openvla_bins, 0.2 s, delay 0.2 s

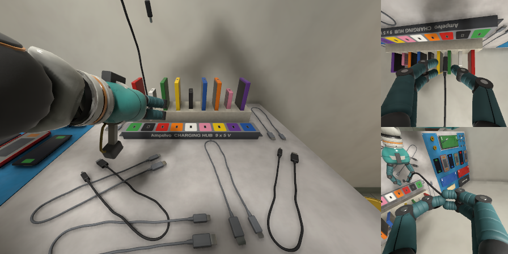R -118 -313 170, -65 64 41, -74 -65 -15, 0, tips 0 -7 130, 12 3 130, -12 4 130. L -97 -45 308, 16 -8 98, -98 -14 15, 24, tips 0 21 145, 12 -20 147, -12 -20 147. Base. Head 0 33. Camera 259, 0 -84 -54

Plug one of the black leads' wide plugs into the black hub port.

128 128 128 128 128 128 0 128 128 128 128 128 128 128 128 128 128 129 128 128 128 128 34 128 124 128 128 132 128 128 132 128 128 128 128 128 128
